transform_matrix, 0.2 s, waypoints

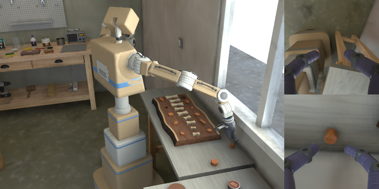R 359 -724 56, 27 -8 -96, 29 96 0, 41, tips 0 -29 146, 0 29 146. L 302 399 167, 0 0 -100, 100 -4 0, 40, tips 0 29 146, 0 -28 146. Base. Camera -691 -1562 996, 43 78 -45, 87 -50 -4
right matrix: -0.919 0.285 0.273 0.359 0.273 0.959 -0.081 -0.724 -0.285 0.001 -0.959 0.056; gripper: 0.041; thumb: 0.000 -0.029 0.146; index: 0.000 0.029 0.146
left matrix: 0.040 0.999 -0.003 0.302 0.999 -0.040 0.001 0.399 0.001 -0.003 -1.000 0.167; gripper: 0.040; thumb: 0.000 0.029 0.146; index: 0.000 -0.028 0.146
base: 0.000 0.000 0.000

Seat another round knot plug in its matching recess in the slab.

right matrix: -0.911 0.308 0.276 0.360 0.294 0.951 -0.091 -0.727 -0.290 -0.002 -0.957 0.049; thumb: 0.000 -0.028 0.146; index: 0.000 0.028 0.147
left matrix: 0.047 0.999 0.000 0.301 0.999 -0.047 0.001 0.400 0.001 0.000 -1.000 0.167; thumb: 0.000 0.028 0.146; index: 0.000 -0.028 0.147
